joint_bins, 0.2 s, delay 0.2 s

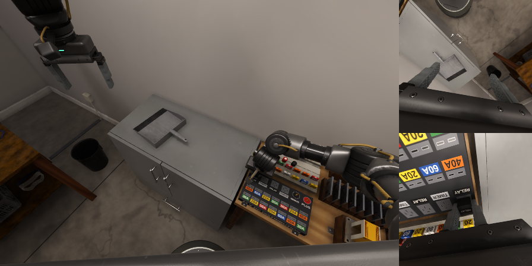R joints 47 37 -79 91 -69 -46 167, 465 -289 49, 19 -13 -97, 55 83 0, 27. L joints 132 28 -129 93 -72 36 148, 549 289 509, 0 0 -100, 0 100 0, 110. Torso joints 918. Base. Camera 121 -3 807, 62 -3 -79, -5 -100 0

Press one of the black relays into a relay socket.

129 129 129 131 123 128 132 0 128 128 128 128 128 128 128 255 128 128 128 128
